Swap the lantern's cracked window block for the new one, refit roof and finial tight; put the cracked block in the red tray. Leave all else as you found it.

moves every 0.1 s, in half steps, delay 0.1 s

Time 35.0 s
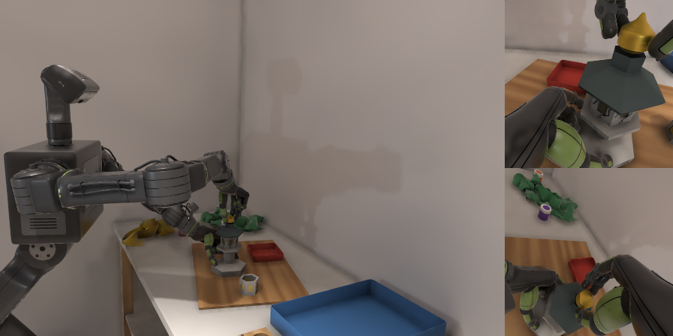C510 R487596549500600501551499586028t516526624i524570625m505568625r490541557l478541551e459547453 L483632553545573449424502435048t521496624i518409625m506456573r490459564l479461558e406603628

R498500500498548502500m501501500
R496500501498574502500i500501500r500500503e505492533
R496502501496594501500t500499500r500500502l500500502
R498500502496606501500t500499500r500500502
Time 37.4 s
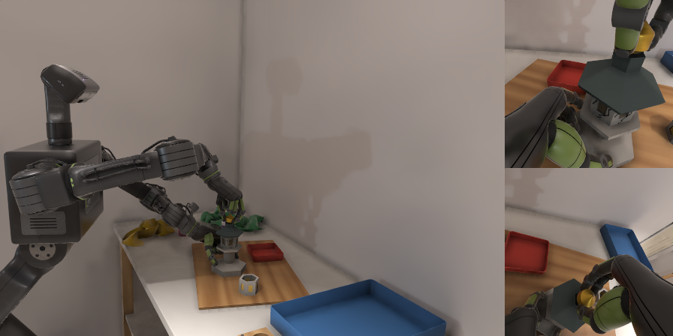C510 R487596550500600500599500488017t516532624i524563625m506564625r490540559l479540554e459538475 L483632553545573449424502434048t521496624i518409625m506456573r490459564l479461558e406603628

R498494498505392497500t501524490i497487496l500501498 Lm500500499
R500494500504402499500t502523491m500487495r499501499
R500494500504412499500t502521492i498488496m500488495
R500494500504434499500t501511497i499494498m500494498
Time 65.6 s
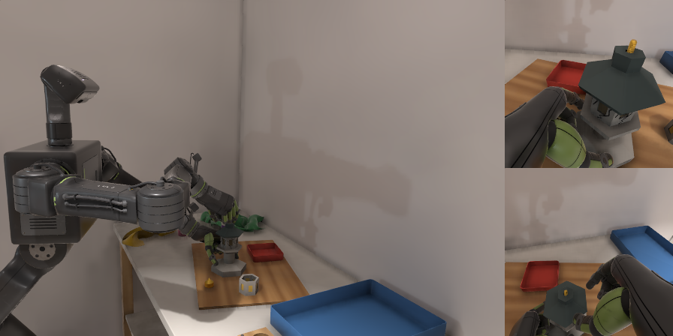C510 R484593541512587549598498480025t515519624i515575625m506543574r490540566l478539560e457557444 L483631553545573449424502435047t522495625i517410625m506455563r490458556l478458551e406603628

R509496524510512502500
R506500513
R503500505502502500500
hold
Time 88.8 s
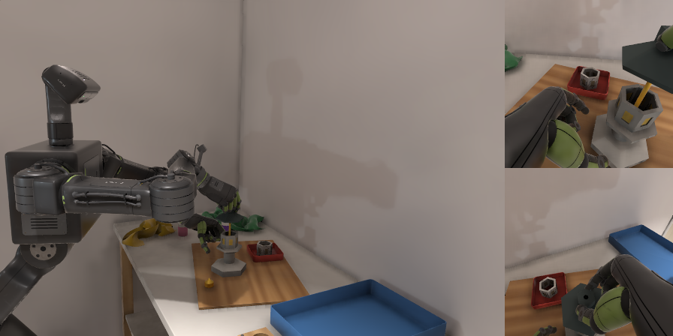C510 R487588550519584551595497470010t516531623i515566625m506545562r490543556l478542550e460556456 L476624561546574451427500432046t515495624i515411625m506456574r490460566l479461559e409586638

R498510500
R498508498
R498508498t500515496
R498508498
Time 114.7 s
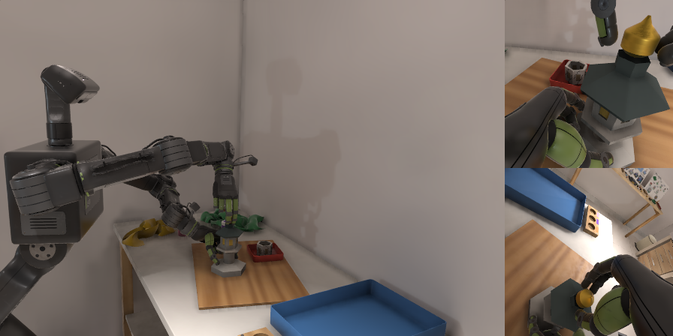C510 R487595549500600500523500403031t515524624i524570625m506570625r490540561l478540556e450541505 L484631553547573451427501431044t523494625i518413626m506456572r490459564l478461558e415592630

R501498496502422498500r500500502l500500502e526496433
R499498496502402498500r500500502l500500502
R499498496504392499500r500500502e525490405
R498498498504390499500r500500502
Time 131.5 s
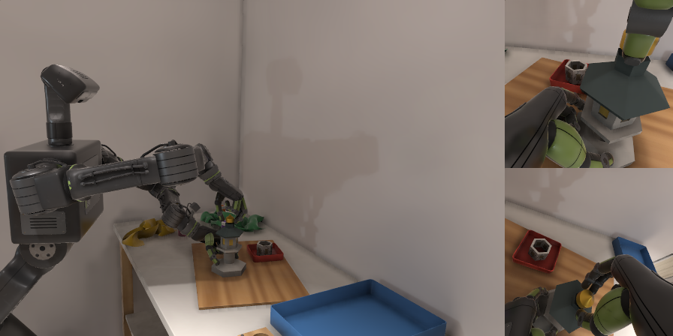C510 R487596549499600499600501509030t514524624i524569625m506569625r490540563l478540556e459540472 L484632553547573451428501431046t523495624i518411626m506456573r490459565l478461558e415592630

R500498498505394497500t501503500i500496500m500496500l501499503
R500498498504404499500i500496500m500496500
R502498498504424499500t500503501i500496500m500498500
R502498500504448499500t500502501i500501500m500501500
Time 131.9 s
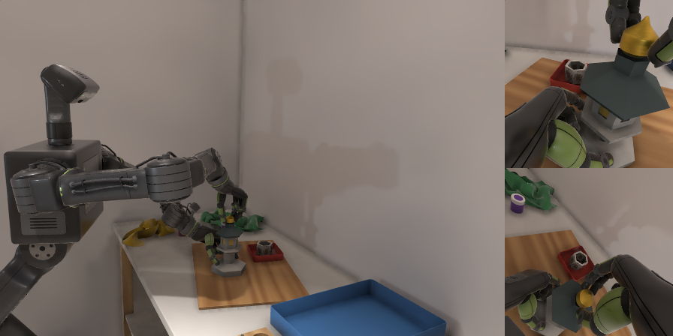C510 R487596549500600499566501575025t515527624i524567625m506566625r490540566l479539560e459545455 L484632553547573451428501431046t523495624i518411625m506456573r490459565l478461558e415592630

R500498500502476500500t500503501i500501500
R498498500502502502500t501506498i499496499m500496499r500500499
R498500500500532502500t502518494i499489497m500490496r500500497l500500498
R498500500498558502500t503527489i498484495m499485494l501500497
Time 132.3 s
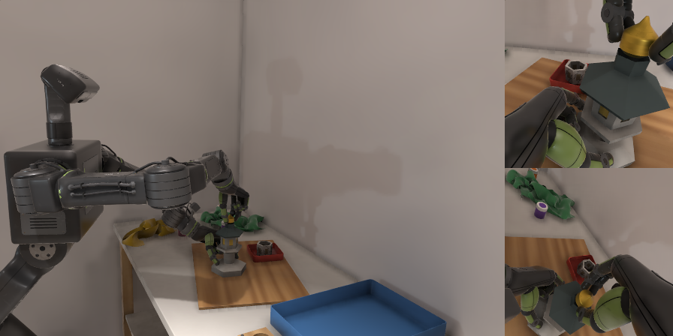C510 R487596549500600500557500582021t515529624i524566625m506566625r490540566l479539559e459548453 L484632553547573451428501431046t523495624i518411625m506456573r490459565l478461558e415592630

R498500502498580502500t503528489i498484495r500500497
R498500502497598504500m499486495r500500497l501501497
R498498500495606503500t504527489
R500500500496610501500t505527489r500500497l500500498
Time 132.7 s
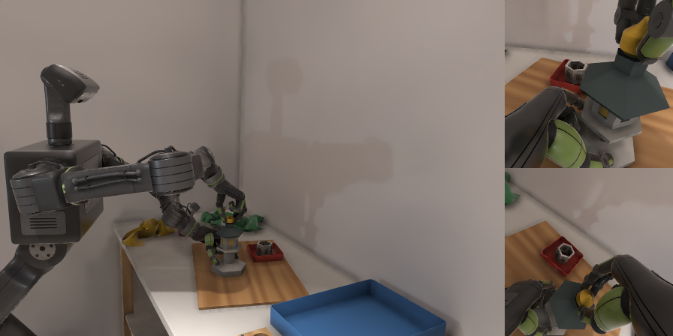C510 R487596549499600501595501532018t514531624i524564625m506564624r490540562l479540556e459542461 L484632553547573451428501431046t523495624i518411625m506456573r490459565l478461558e415592630

R500500500496612501500l500500498
R500500500496614501500t505527489m500488495r500501497l500500498
R500500500495614503500t504525490i498487496m500489496l500501498
R500500500495612503500t504523491i498488496m500490496r500501498l500501498
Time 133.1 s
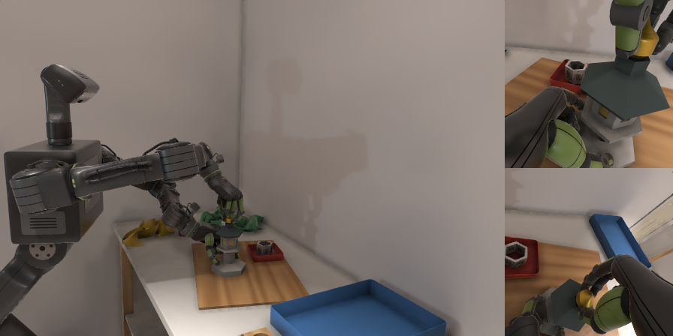C510 R487595549500600501588500452018t514531624i524564625m506563624r490541559l479540553e458540481 L484632553547573451428501431046t523495624i518411626m506456573r490459565l478461558e415592630

R500500498495604503500t504522492i498489497m500491497r500501498
R500500498498592502500t504520493i498490497m500492497e472504577
R498498498498570502500t502510498i499495499m500496499e473490561
R498498498498542502500t499500500i500501500m499500500r500499501l500500501e478486541
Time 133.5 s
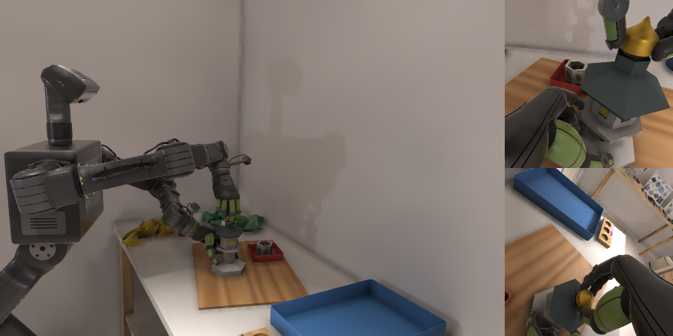C510 R487595549501600500534500406018t514530624i524563625m506563625r490542557l478541551e453543500 L484632553547573451427501431046t523495624i518411626m506456573r490459565l478461558e415592630

R500498498500522502500t500498500i500502500m500502500
Rt500497500i500504500m500504500r500500501
Rt501496500i500504500m500504500
hold
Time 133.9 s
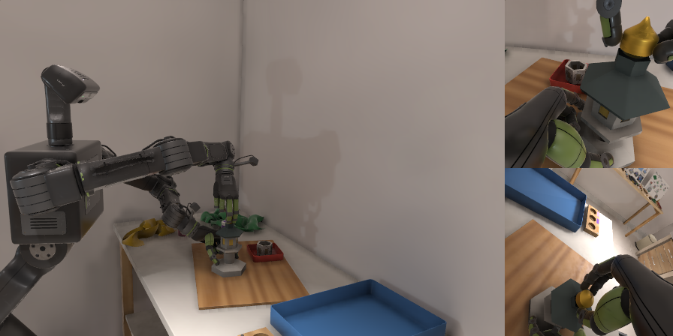C510 R487595549500600500520500402025t514527624i525567625m506567625r490541558l478541552e450541506 L484632553547573451428501431046t523495624i518411626m506456573r490459565l478461558e415592630

Rr500500502l500500502
R498500500500502500500i499501500m500501500r500499504l500500503
Rl500500503
R496498497500488500500l500500503
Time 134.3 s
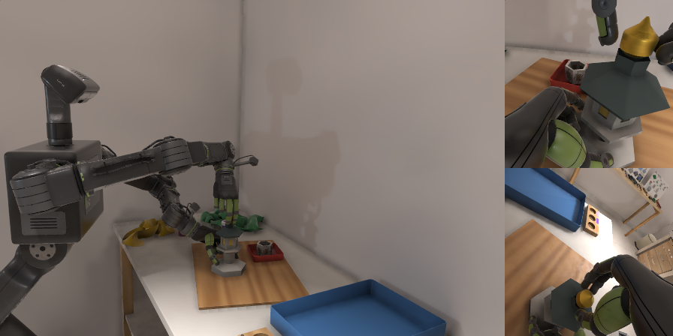C510 R487595550500600500520500402030t514524624i524569625m506569625r490541561l478541555e450541506 L484632553547573451428501431046t523495624i518411626m506456573r490459565l478461558e415592630

R499498496500464498500r500500502l501498503e513492470
R501498496502440498500r500500502l501498503e522496449
R500498498502420498500r500500502e524494433
R498498498502408498500r500500502l500500502e524492423
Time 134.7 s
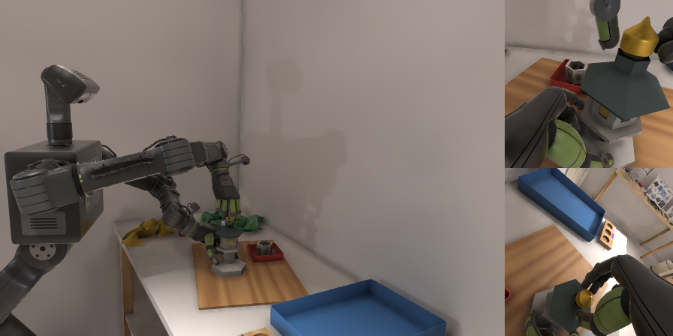C510 R487595549500600500550500414030t514524624i524569625m506569625r490540563l479539558e453540500 L484632553547573451428501431046t523495624i518411625m506456573r490459565l478461558e415592630

R498498498502404498500r500500502l500500501
R498498498504404499500
R499498496504404499500e516506409
R499500496502404498500
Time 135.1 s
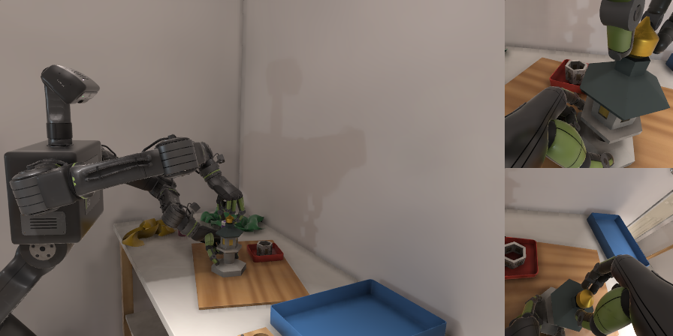C510 R487595549500600500595500468030t514524624i524569625m506569625r490540565l479539560e457538483 L484632553547573451428501431046t523495624i518411625m506456573r490459565l478461558e415592630

R501500496502406498500t501501500m500499500
R500498498504410499500t501505500i500496500m500495500
R498498498504416499500
R500500498502432498500t500504500i500496500m500495500
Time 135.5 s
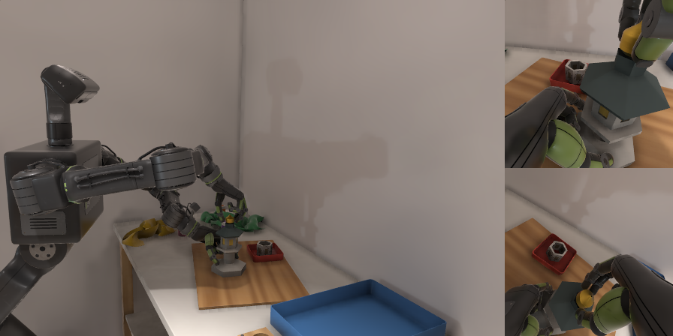C510 R487596549500600500593500536025t515527624i524568625m506567625r490540566l479539560e459541464 L484632553547573451428501431046t523495624i518411625m506456573r490459565l478461558e415592630

R500498498502452500500t500501500i500501500m500499500
R498498500502478500500t501510497i499494499m500495498r500500499l500500499
R498498500502500500500t502522493i498489497m500490496r500500497l501500497
R498500500500524502500t503529489i498484495m500486494
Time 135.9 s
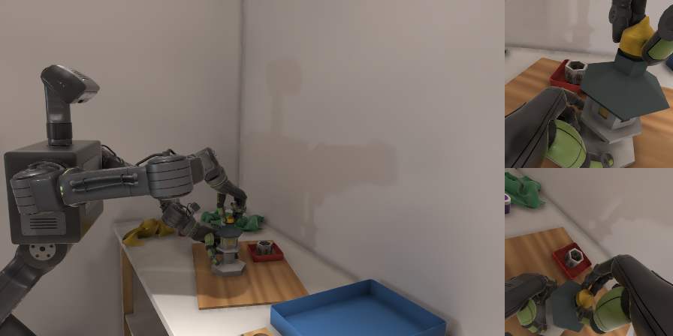C510 R487596549500600500579500561020t516530624i524566625m506564625r490540565l478539559e459544457 L484632553547573451428501431046t523495624i517411625m506456573r490459565l478461558e415592630

R498500500498546502500t503527489r500500497l501501497
R498500500498568502500t502520493i499488496m499489495r500500497l501501497
R500500502498584502500t503522492i498487496m499488495
R500500500496594501500t504525491i498486496m499487495r500500497l500500498
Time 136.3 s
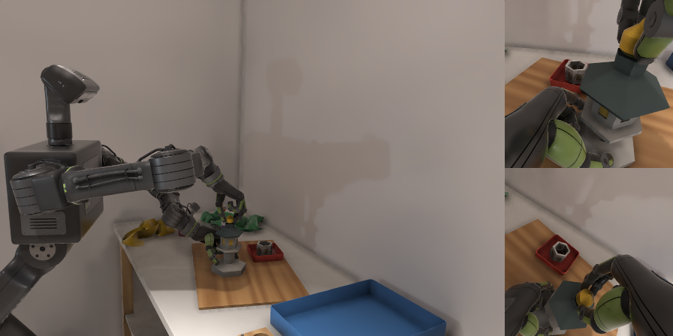C510 R487596549500600501597500526018t514531624i524565625m506564625r491540561l479540555e459542462 L484632553547573451428501431046t523495624i518411625m506456573r490459565l478461558e415592630

R500498500496596501500t505528489i497485495m500486494l500500498
R500500500498596502500t505527489r499501497l500500498
R500500498498596502500t504526490i497486496m500487495l500501498
R500498498495596503500t504524491i498487496m499488495
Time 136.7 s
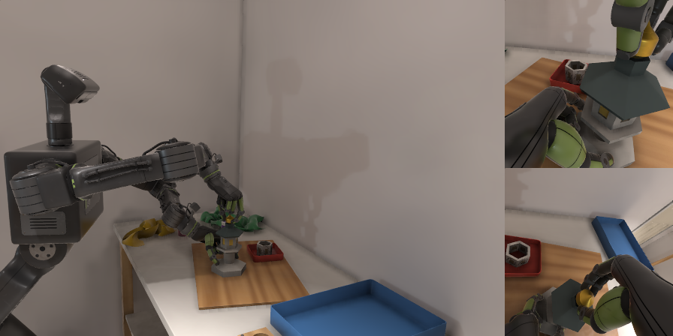C510 R487595549500600501590500457018t514531624i524565625m506563625r490541558l479540553e458540480 L484632553547573451428501431046t523495624i518411625m506456573r490459565l478461558e415592630

R500498498495596503500
R500500498498588502500t504522492i498488497m500490496r500501499l500501499
R498500498498578502500t504520493i498490497m500491496e474498565
R498498498498556502500t502510498i499495499m500496499e474484551
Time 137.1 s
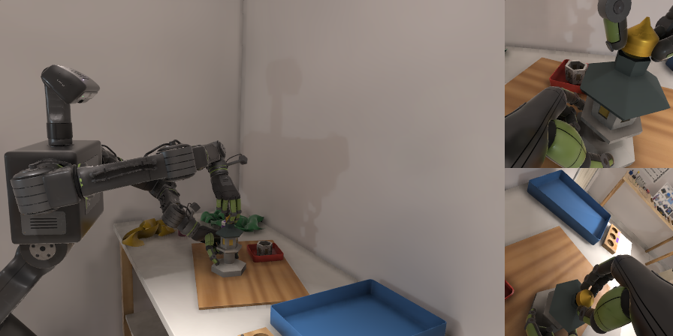C510 R487595550500600501543500410018t515531624i524565625m506563625r490541556l478541551e454543497 L484632553547573451427501431046t523495624i518411625m506456573r490459565l478461558e415592630

R500498498500534502500t499500500i501500500m499500500r500499501l500499501
R500498498500518500500t499498500i500502500m500502500e491498519
R498500498t500496500i500504500m500504500
Rt501495500i499506500m500506500r500500502l501500502
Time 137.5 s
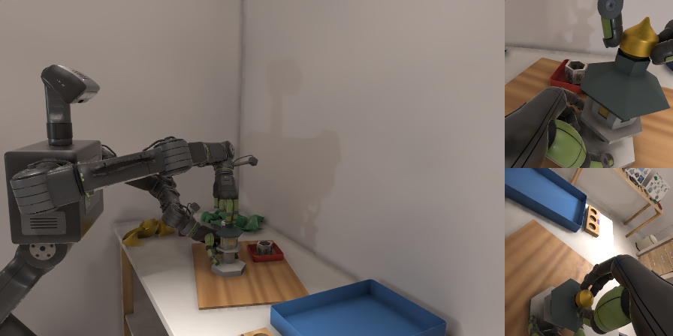C510 R487595550500600500521500402023t514528624i524567625m505565626r490541557l478541552e451541505 L484632553547573451428501431046t523495624i518411625m506456573r490459565l478461558e415592630

Ri500504500m500505500r500500504l501499504
Ri500501500m501502500r500499504l500499503
R500498498500502500500i500499500r500500505
Rr500500504l500500502
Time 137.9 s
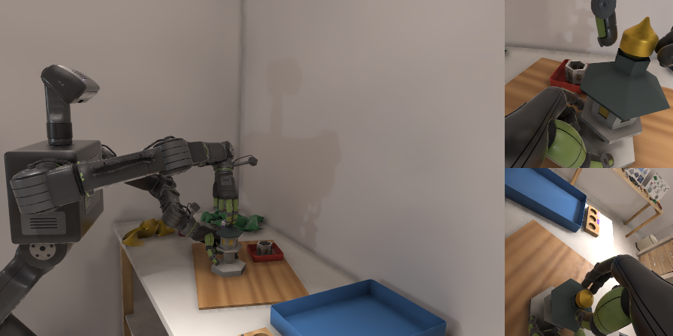C510 R487595549501600500521500402032t515524624i524571625m506570626r490540561l478540555e451541505 L484632553547573451428501431046t523495624i518411625m506456573r490459565l478461558e415592630

R498498498500488500500r500501503
R498498498502464500500r500500502e512492472
R499498496502438500500l501500502e522496449
R499498496502420498500r500500501
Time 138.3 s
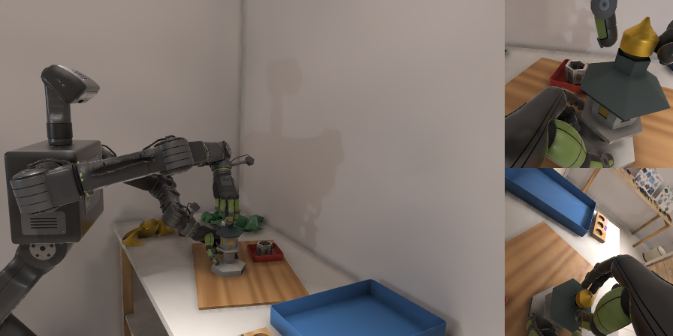C510 R487595549500600500537500407031t515524624i524570625m506570626r490540565l478540557e452540503 L484632553547573451428501431047t523495624i518411625m506456573r490459565l478461558e415592630

R499498496502408498500e524492423
R500498498502404498500l500500501
R500500498504406499500
R498498498504406499500e516506411
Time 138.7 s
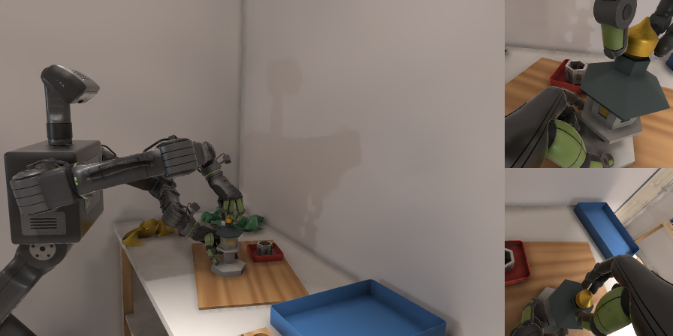C510 R487595549500600500588500452031t515524624i524570625m506570626r490540566l479539559e457539487 L484632553547573451428501431047t523495624i518411625m506456573r490459565l478461558e415592630

R499498496502406498500
R499498496502406498500t500501500i500499500m500498500
R498498498504410499500t500505500i500495500m500494500
R500498498504416499500i500495500
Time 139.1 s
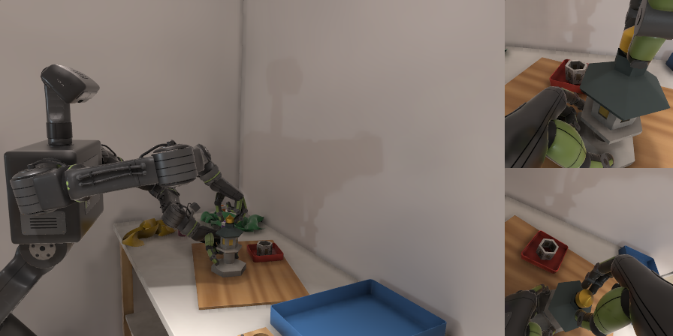C510 R487595549500600499598500521030t515524624i524569625m506568626r490540566l479539559e459540469 L484632553547573451428501431047t523495624i518411625m506456573r490459565l478461558e415592630

R500498498504432499500t500505500i500495500m500498500
R498498498502452498500t501500500i500499500m500499500
R498500500502478500500t501509498i499495499m500494498r500500499l500500499
R498500500500500500500t502519494i498489497m499489496r500500497l500500497
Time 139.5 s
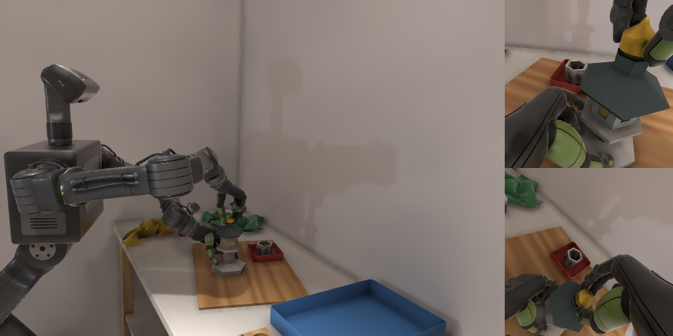C510 R487596549500600500579500561023t515528624i524567626m506566626r490540566l479539559e459544457 L484632553547573451428501431047t523495624i517411625m506456573r490459565l478461558e415592630

R498500500500524502500t502522492i498488496m499488495l501500497
R498498500498548502500t502519493m500489495r500500497
R498498500498568502500t502521492i499489496m500488495r500500497l501501498
R500498500498584502500t502519493m500489495l500500498
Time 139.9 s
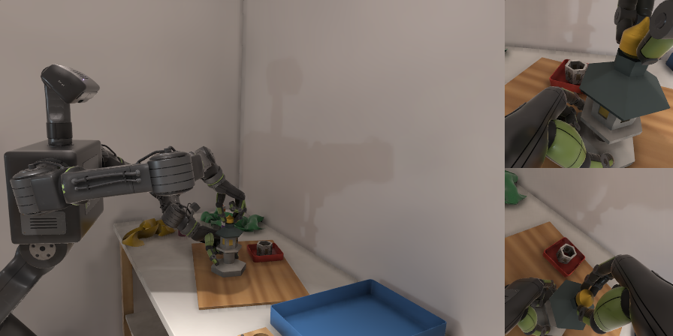C510 R487596549500600500592500540019t515531624i523565625m506564625r490540562l479540556e459542460 L484632553547573451428501431047t523496624i518411625m506456573r490459565l478461558e415592630

R500498500498592502500t502523492i499488497m499488495r500500497l500500498
R500498500498596502500t503526490i498487496m499486494l500500498
R500498500496596501500t503528489r500501497l500501498
R500498498496596501500t504527489l500501498
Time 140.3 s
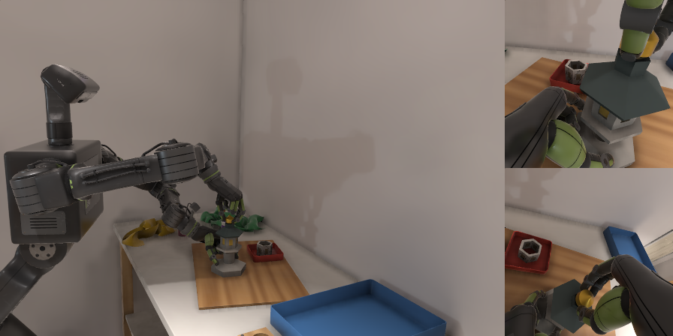C510 R487595549500600501597501474018t515530624i524564625m506563625r490540559l479540553e459540475 L484632553547573451428501431047t523495624i518411625m506456573r490459565l478461558e415592630

R500498498498598502500t504526490i498488496m500487495r500501498l500501498
R500498498498596502500
R500498498496588501500t503522492i498491497m500489496r499501499l500501499
R498498498498576502500e476498567
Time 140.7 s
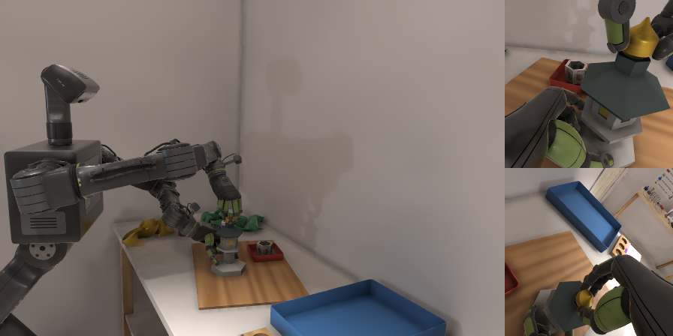C510 R487595549500600501556500417018t514530624i524564625m506564625r490541557l478541551e456542494 L484632553547573451427500431047t523496624i518411625m506456573r490459565l478461558e415592630

R498498498500556502500t502511497i499495499m500494498e476484549
R498498498500536500500t501500500i501500500m499500500r501499500l500499500
R498498498500518500500t501498500i500502500m500502500e491496519
Rt501496500i500504500m500504500
